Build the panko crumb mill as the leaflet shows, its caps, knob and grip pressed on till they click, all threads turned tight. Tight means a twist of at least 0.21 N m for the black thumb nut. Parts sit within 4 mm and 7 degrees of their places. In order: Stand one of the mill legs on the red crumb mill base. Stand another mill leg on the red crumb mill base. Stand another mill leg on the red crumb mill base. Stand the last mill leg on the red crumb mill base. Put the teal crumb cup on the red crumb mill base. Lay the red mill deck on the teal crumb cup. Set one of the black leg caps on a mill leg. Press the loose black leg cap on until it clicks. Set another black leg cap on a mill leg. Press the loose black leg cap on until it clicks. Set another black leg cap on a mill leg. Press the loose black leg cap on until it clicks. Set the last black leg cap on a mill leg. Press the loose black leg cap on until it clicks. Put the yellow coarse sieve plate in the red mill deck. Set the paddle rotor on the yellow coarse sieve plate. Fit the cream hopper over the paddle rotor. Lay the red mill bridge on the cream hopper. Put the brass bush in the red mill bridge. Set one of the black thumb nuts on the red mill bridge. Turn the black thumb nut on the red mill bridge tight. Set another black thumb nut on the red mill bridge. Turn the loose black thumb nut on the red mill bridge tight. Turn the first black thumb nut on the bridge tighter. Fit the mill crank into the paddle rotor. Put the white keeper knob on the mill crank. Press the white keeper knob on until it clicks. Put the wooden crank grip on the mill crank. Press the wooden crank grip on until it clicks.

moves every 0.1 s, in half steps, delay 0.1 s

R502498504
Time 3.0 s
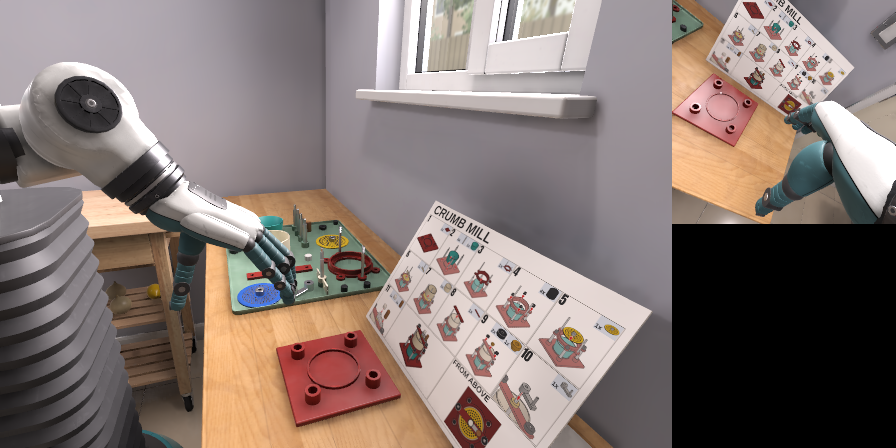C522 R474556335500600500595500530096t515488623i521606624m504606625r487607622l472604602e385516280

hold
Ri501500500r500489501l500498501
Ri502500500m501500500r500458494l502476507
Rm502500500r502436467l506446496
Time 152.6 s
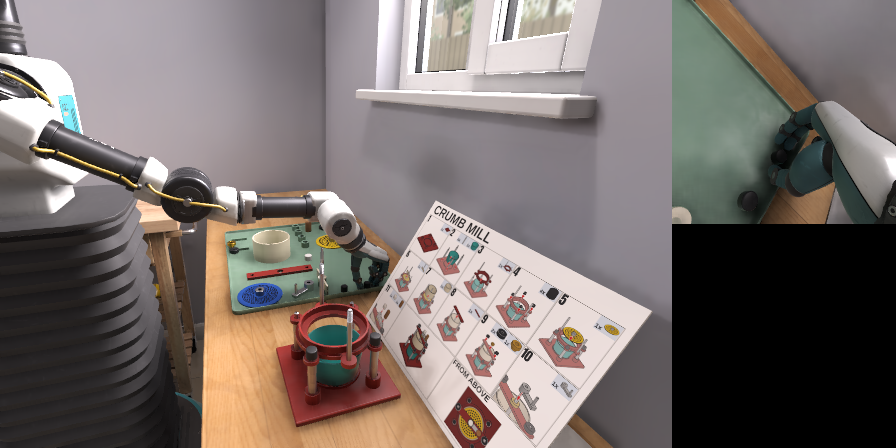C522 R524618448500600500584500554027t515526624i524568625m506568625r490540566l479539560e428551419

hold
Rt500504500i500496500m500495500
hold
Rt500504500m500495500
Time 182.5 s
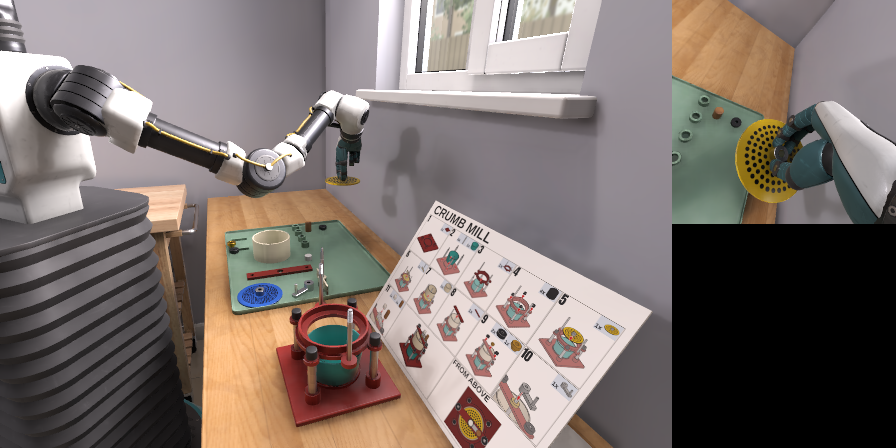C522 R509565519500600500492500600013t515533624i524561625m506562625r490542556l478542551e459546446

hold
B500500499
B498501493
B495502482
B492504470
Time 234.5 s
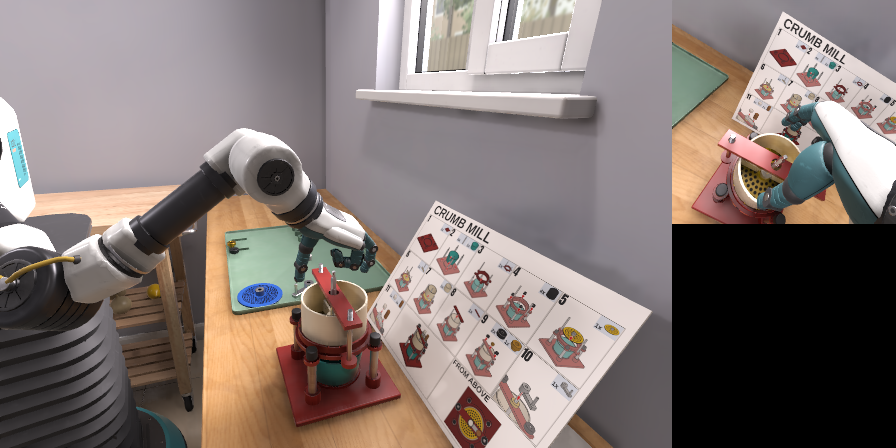C522 R500568377494598520592498540080t515500624i524593625m506597625r490540566l479539559e412560343

R430494577486466493500t500513500i500487500m500488500
R431498579486466493500t500513500i500488500m500488500
R430500577486466493500t500511500i500489500m500488500
R431508574486466493500t500503500i500495500m500489500
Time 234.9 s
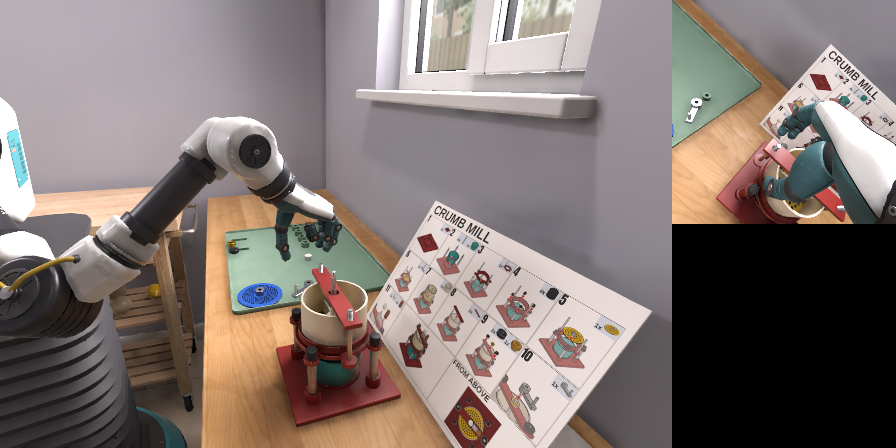C522 R486567392496600509580498560050t515515624i524578625m506583625r490540566l479539559e410566347

R440532564489470494500t500502500i500496500m500495500
R454556552491476495500t500502500m500496500
R473566529i500497500m500499500
R489556511i500499500m500498500
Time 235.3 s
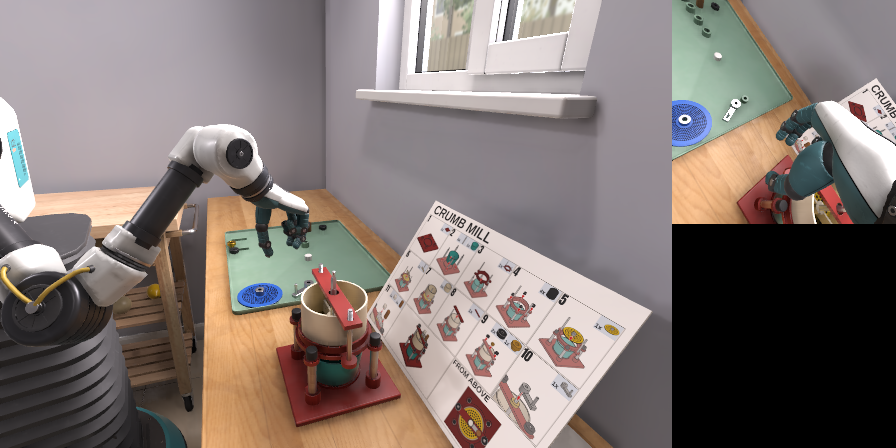C522 R476575404500600501567500575040t515519624i524573625m506575625r490540566l479539559e405576353

R496534502500498500500t500503500i500498500m500498500
Rt500501500i500501500m500499500
hold
Rt500499500
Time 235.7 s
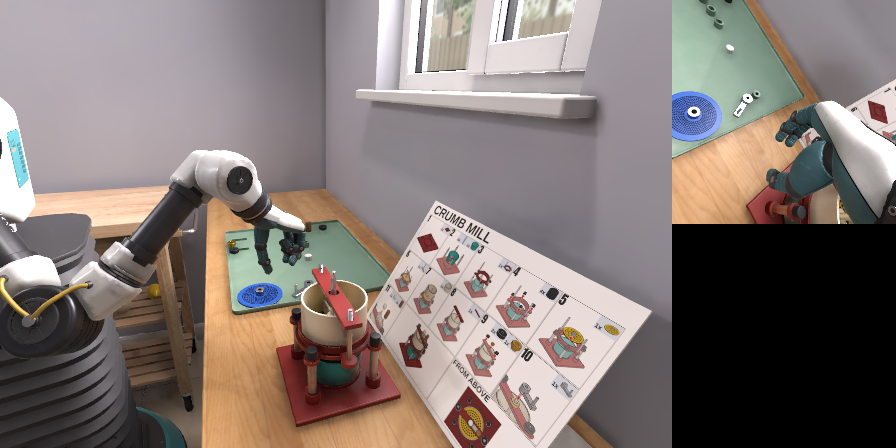C522 R475582404500600500566500575037t515521624i524573625m506573625r490540566l479539559e403578352

hold
hold
hold
R498494501
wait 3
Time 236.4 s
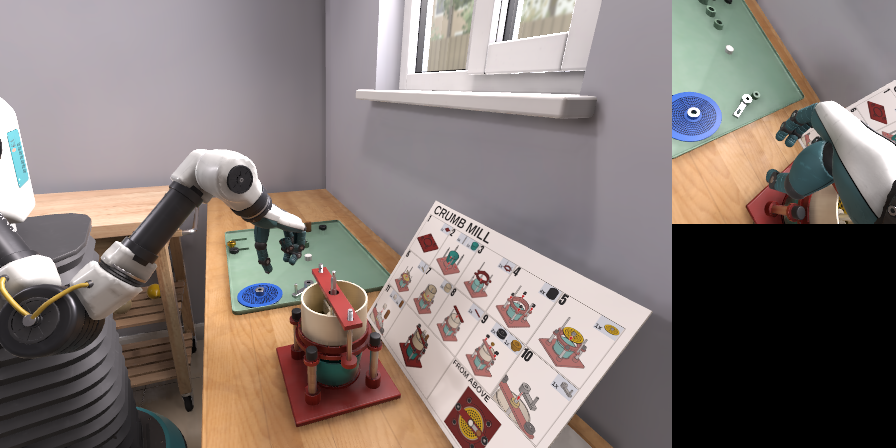C522 R475582404500600500566500575038t515520624i524573625m506573625r490540566l479539559e404578352

B500500502
B498500510
B496500520
B494500531
B493499541
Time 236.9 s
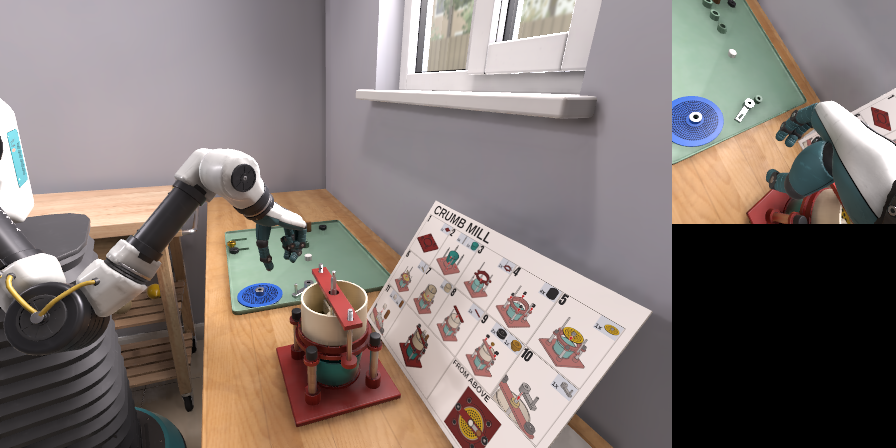C522 R475582410500600500562500578038t515520624i524573625m506573625r490540566l479539559e406578356

B491499550
B489499558
R498496501 B488499564
B487499570
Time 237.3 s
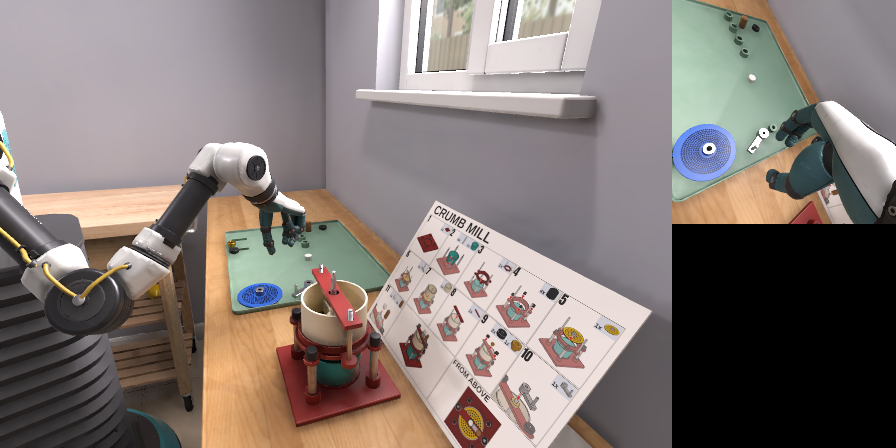C522 R471582432500600500549500587038t515520624i524573625m506573625r490540566l479539559e412578369

B487499574
B486499578
B486499579
B486499578
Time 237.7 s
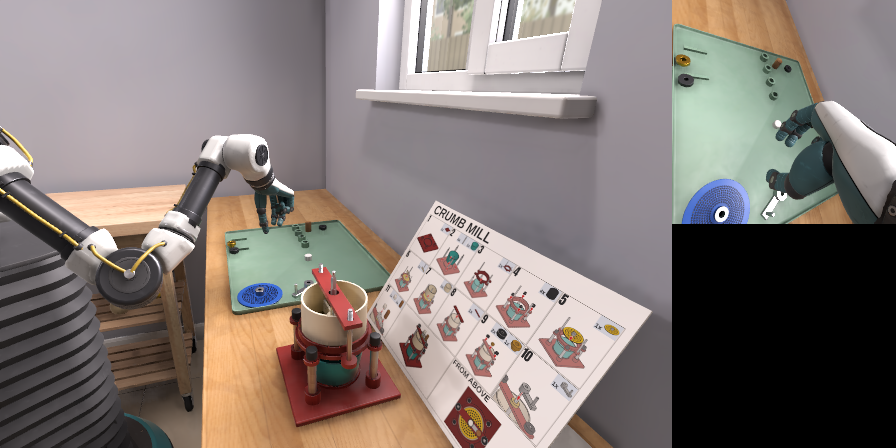C522 R459582463500600500528500596038t515520624i524573625m506573625r490540566l479539559e416578388

B486498576
B486498574
B487499569
B489499562
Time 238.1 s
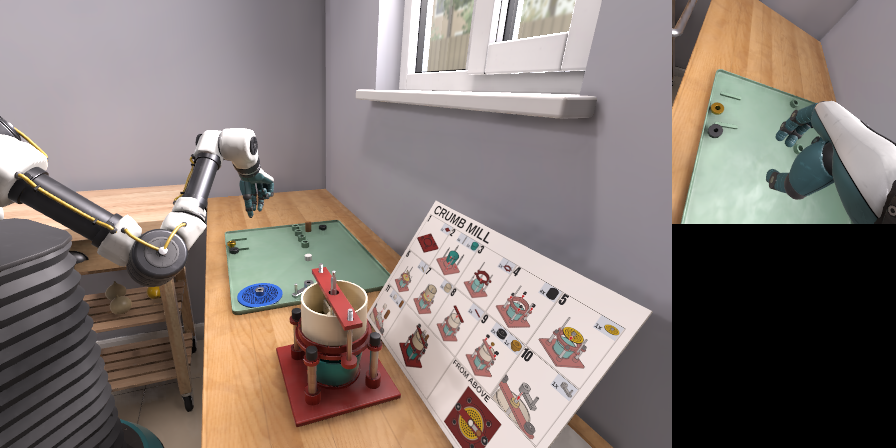C522 R441581490500600500505500600038t515520624i524573625m506573625r490540566l479539559e416578407

B490499555
B492500547
B493500538
B495500528
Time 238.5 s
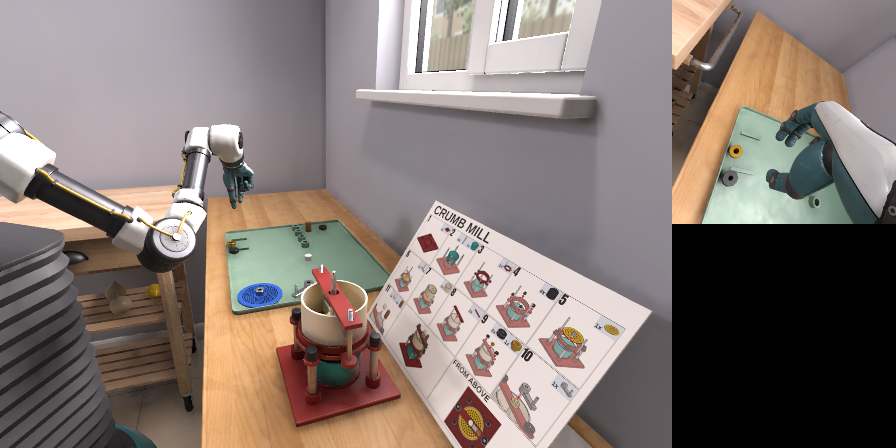C522 R425582505500600500489500599038t515520624i524573625m506573625r490540566l479539559e414578419

B497500517
B499500507
hold
hold
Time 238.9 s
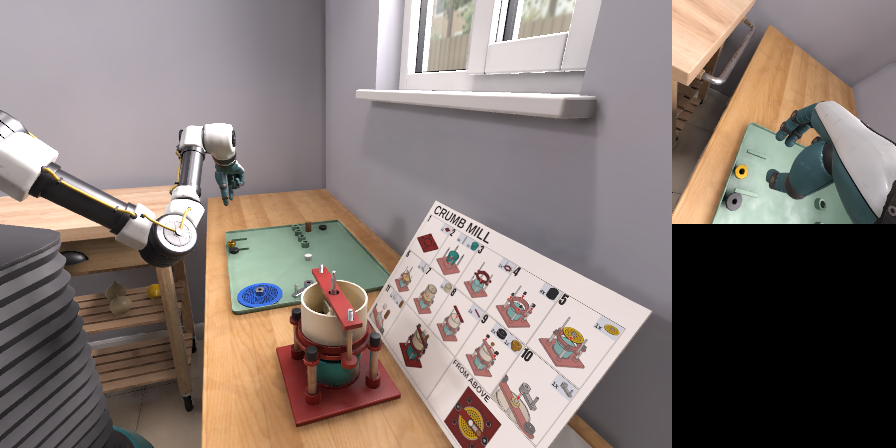C522 R420581510500600500485500599038t515520624i524573625m506573625r490540566l479539559e413578421

hold
hold
R497520497
R498548496
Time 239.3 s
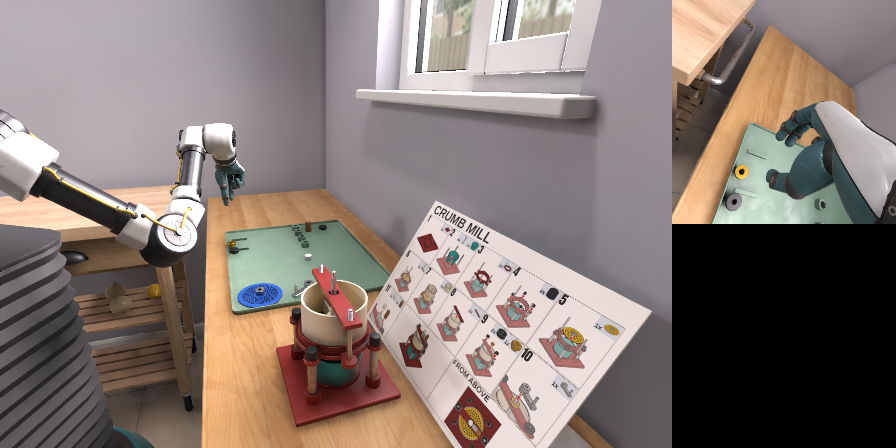C522 R420583509500600500485500599038t515520624i524573625m506573625r490540566l479539559e413578420

R498576494
R498588494
R498594494
R498588494
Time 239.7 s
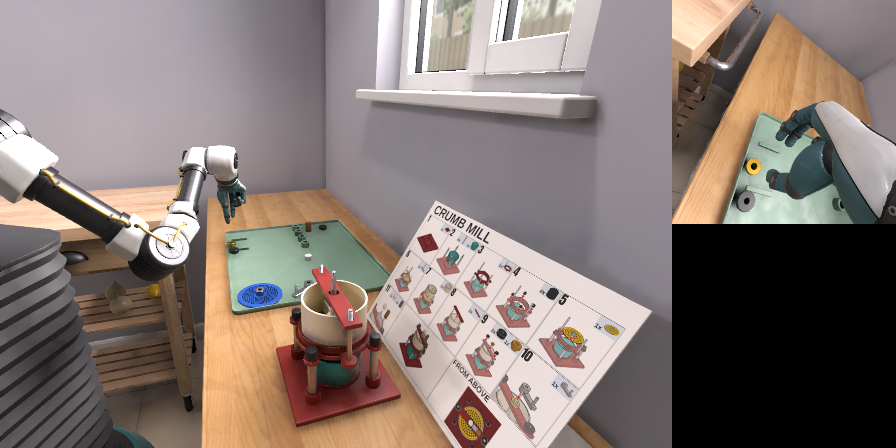C522 R420601509499600500485500599038t515520624i524573625m506573625r490540566l479539559e408585414

R498576494
R498558496
R497542497
R497530499
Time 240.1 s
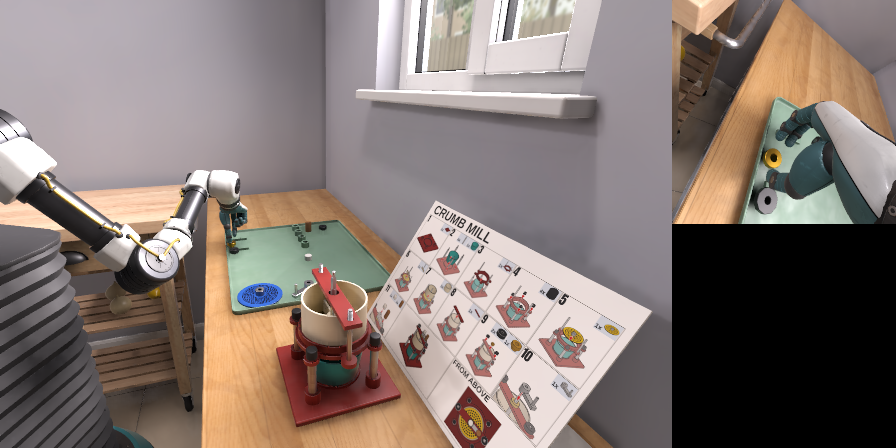C522 R420614508499600500485500599038t515520624i524573625m506573625r490540566l479539559e404589411

R497514499
hold
R499496498
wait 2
Rt500512500i500488500m500488500
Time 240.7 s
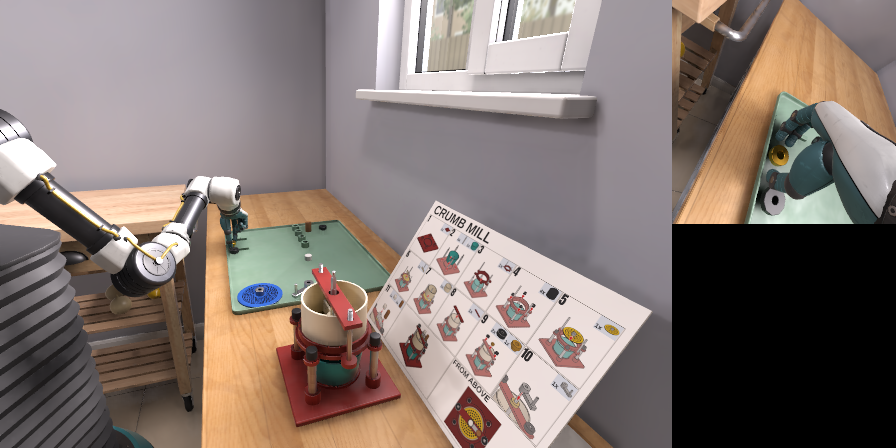C522 R420617508500600500485500599038t515520624i524573625m506573625r490540566l479539559e403590411

hold
Rt500506500i500495500m500495500
Rt500505499i500498499m500498499r500500499
Rt501509498i499498499m500497498r500500497l500500498
Rt501511497i499495499m500495498l501500497
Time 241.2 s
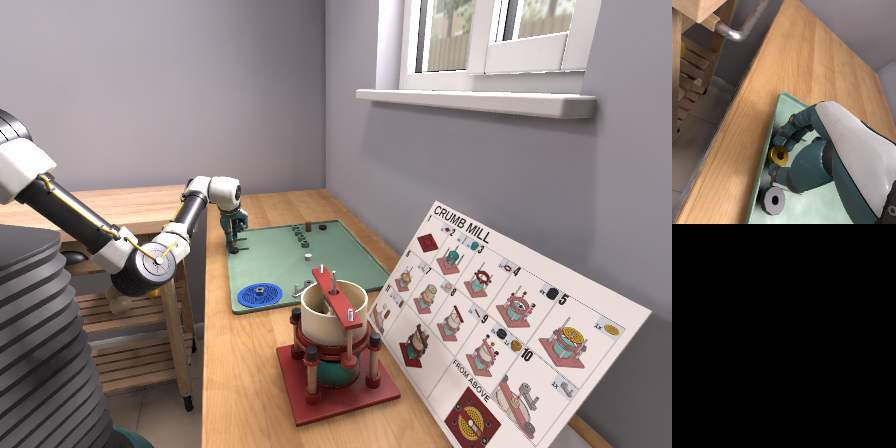C522 R420617508500600500485500599021t515529624i524565625m506565625r490540565l479539559e403590411

R497486499i499495499r500500497
R497464499t500510497i499493498m500493498r500500497l501501497
R500438500500502500500
R503418501r500500497l500500498
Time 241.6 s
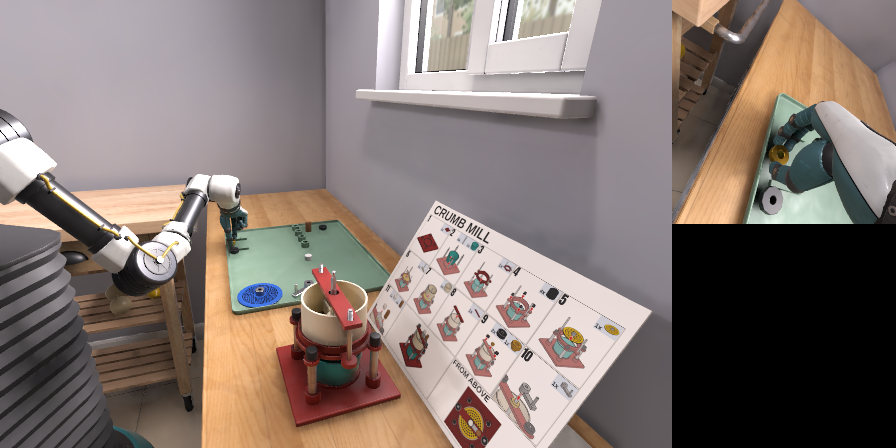C522 R420612508500600500485500599019t515530624i524564625m506565625r491540561l479540556e405588412

R512408504500508500500i499495499r500500497l500500498
R524402510500514500500
R533402512500520500500t501511497r499501498l500501498
R537402515499522498500
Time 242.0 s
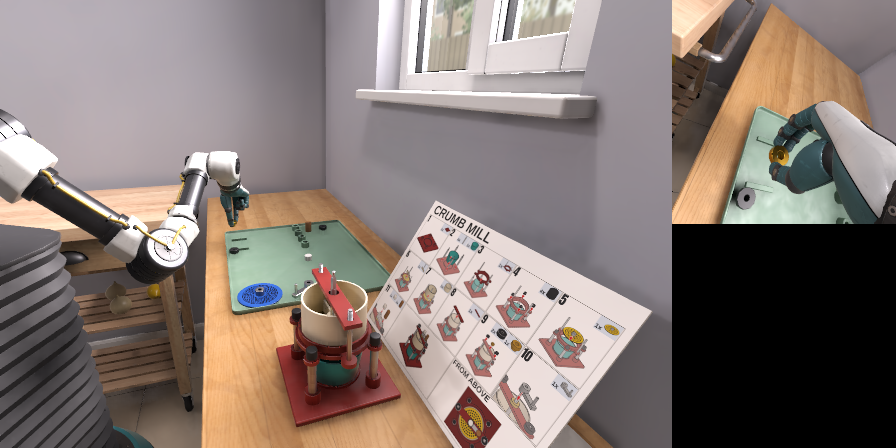C522 R424594509500600500492500600019t515530624i523563625m507564625r491540558l479540553e411581417

R539402516499522498500
R539402516500522500500r500501499l500501499
R541402515500522500500
R540406513500522500500
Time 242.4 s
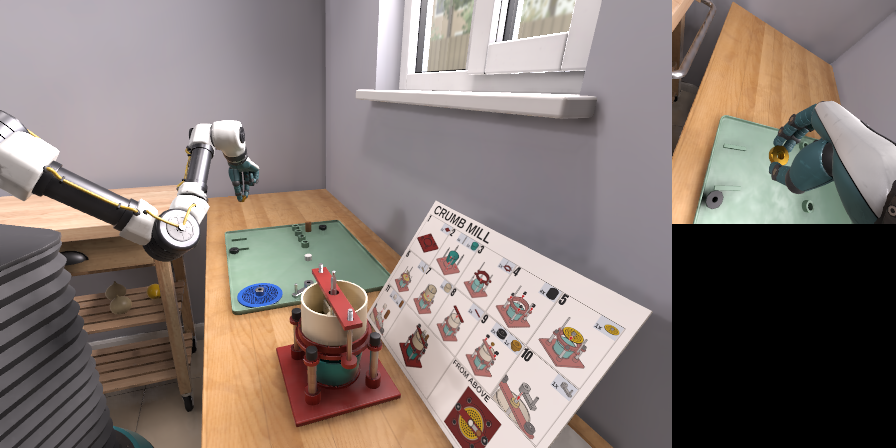C522 R432575513500600500508500600019t515530624i523563625m507564625r490541557l478541552e414573429

R533416512500520500500r500501499l500501499
R525432509501516497500
R515454505501510497500
R505478502
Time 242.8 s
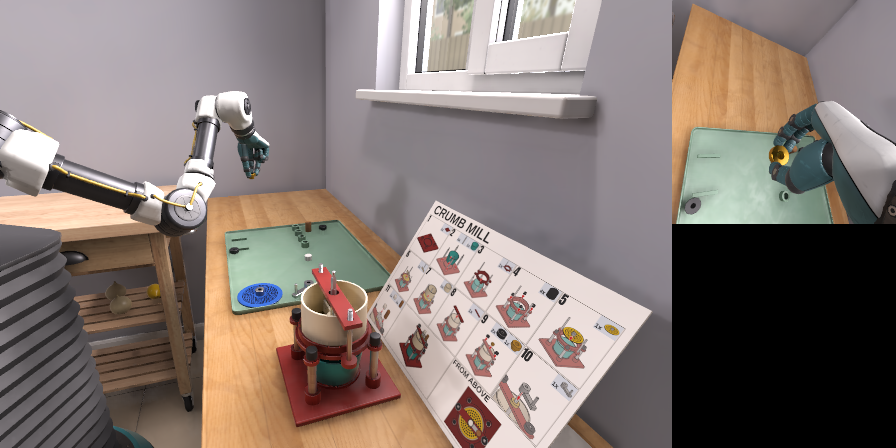C522 R439560515500600500521500598019t515530624i523563625m507564625r490542556l478542551e413566439

R499492498500502500500
hold
hold
R497496499
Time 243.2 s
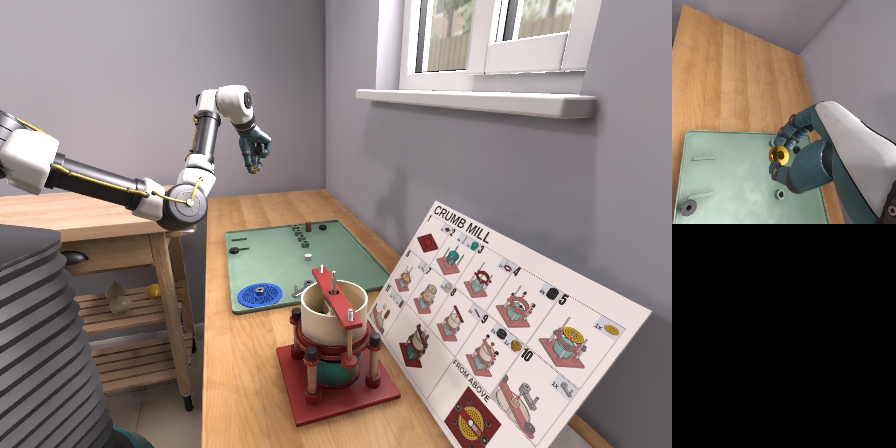C522 R440558516500600500522500597019t515530624i523563625m507564625r490542556l478542551e413565439

B501499495
B502499485
B503498474
B504497464
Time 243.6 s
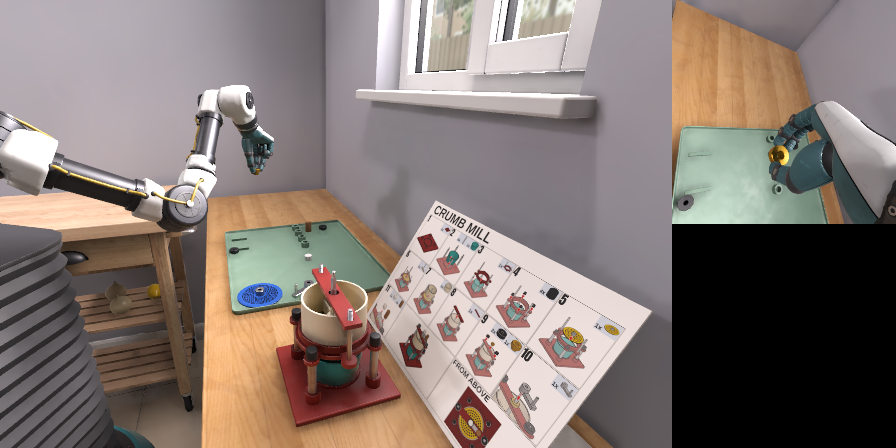C522 R445558511500600500527500596019t515530624i523563625m507564625r490542556l478542551e415565436

B505495455
B505495447
B506494440
B507494432
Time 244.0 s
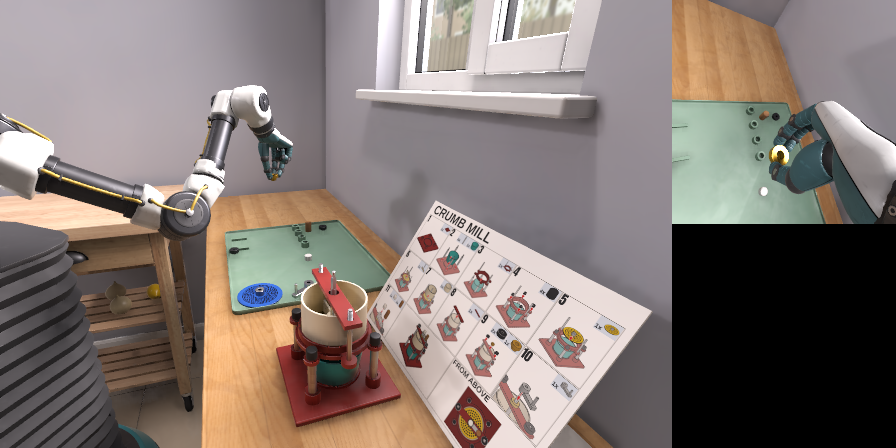C522 R464559489500600500542500591019t515530624i523563625m507564625r490542556l478542551e422565420

B508493428
B508493424
B508493423
B508493422
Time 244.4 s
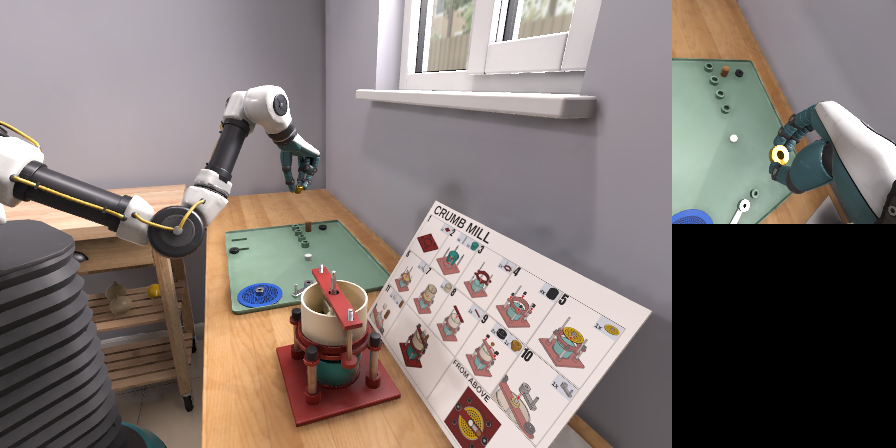C522 R483559454500600500561500579019t515530624i523563625m507564625r490542556l478542551e427565396

B509492422
B508492424
B508493428
B507494433
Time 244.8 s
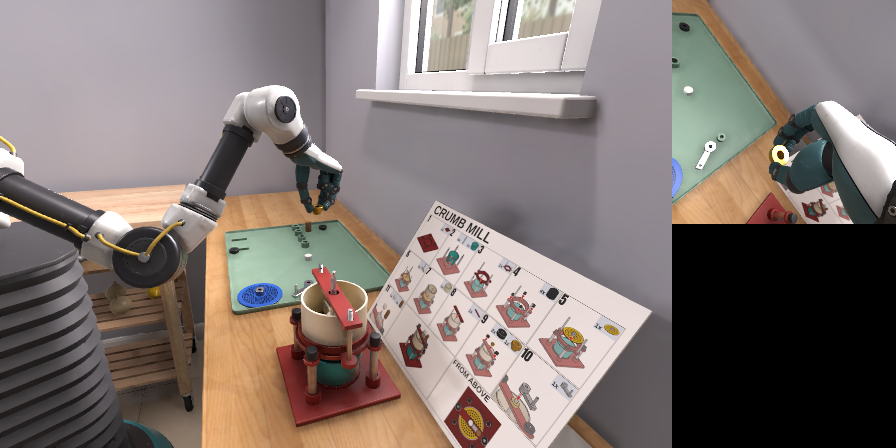C522 R495559415500600500578500563019t515530624i523563625m507564625r490542556l478542551e427565372

B506494440
B505495447
B505496456
Rt500510497i500495498r500501500 B504497465
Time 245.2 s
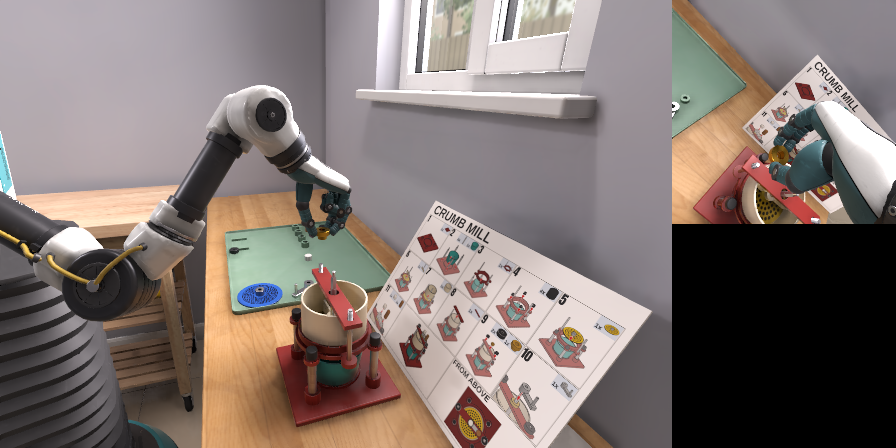C522 R497558386500600501587500549019t515530624i523563625m507564625r490542556l478542551e423565355

B503498475
B502499486
hold
hold
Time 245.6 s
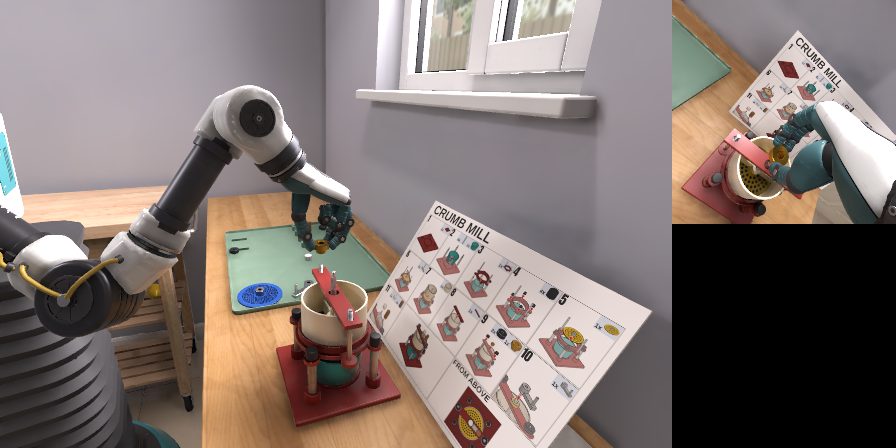C522 R497558377500600500589500545019t515530624i524563625m507564625r490543556l478542551e421565350

R516498487500506500500 B500500500
R533504475501510502500
R530518479501510502500
R511528491
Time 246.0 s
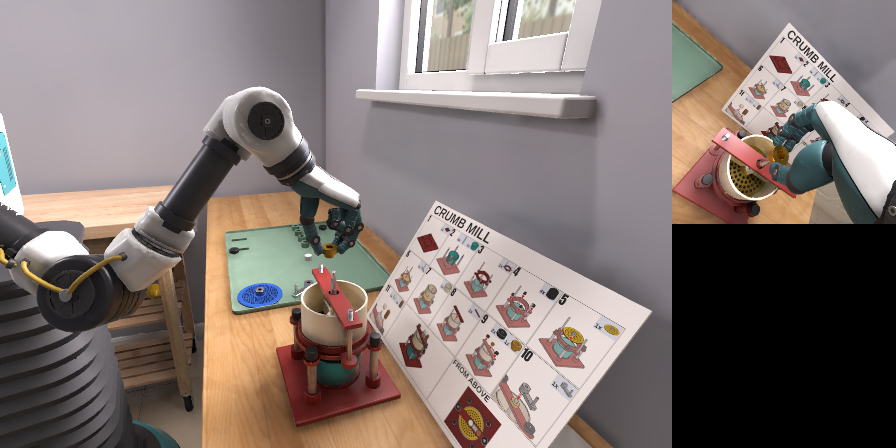C522 R502560374499600501592501540019t515530624i524563625m507564625r490543556l478542551e423564350

R499520498
hold
hold
hold
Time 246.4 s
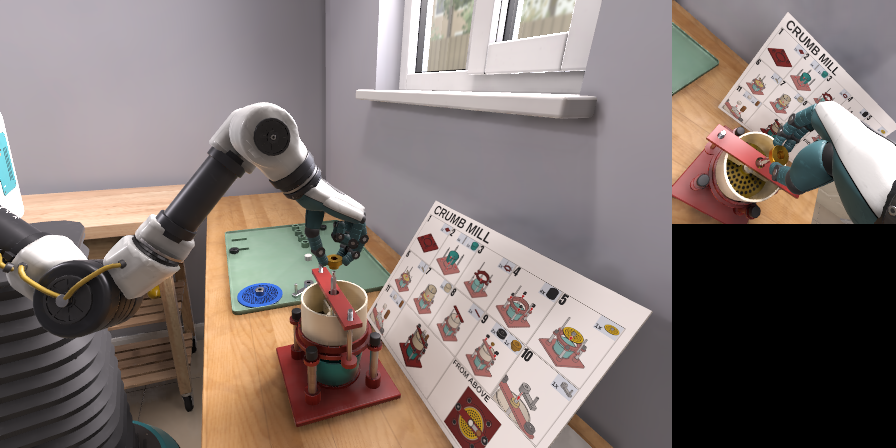C522 R502563374499600501592500540019t515530624i524563625m507564625r490543556l478542551e421565349

hold
R498498501499510498500
R498500501499518498500
R496500502498514501500
R496500502
